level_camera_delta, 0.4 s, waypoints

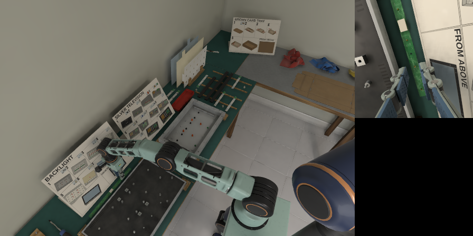R -322 1183 583, 4 100 -2, -85 5 53, 24. Base. Camera 1226, 0 76 65, 100 0 0

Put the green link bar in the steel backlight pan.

R469497455501499500500
